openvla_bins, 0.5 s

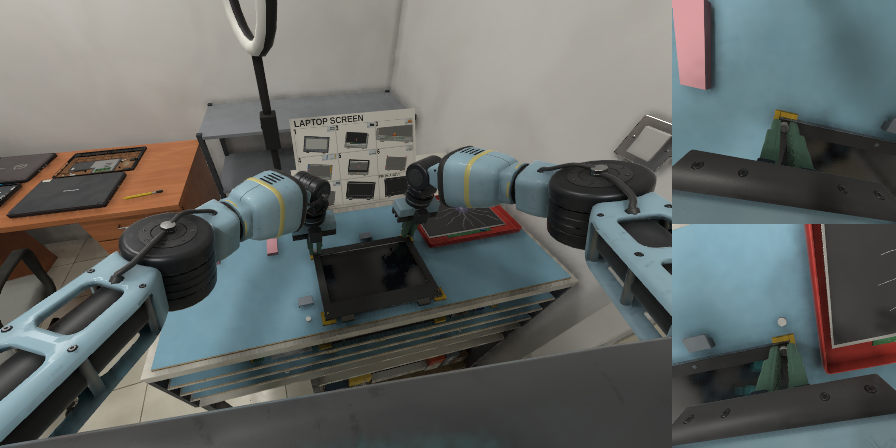R 214 24 751, 0 70 71, 97 -16 16, 11. L -59 71 711, -1 71 71, 98 -15 16, 11. Base. Head -8 45. Camera 588, 0 -71 -71

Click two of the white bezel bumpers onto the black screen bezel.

127 130 130 128 128 128 0 128 128 128 128 128 128 0 128 128 128 128 128
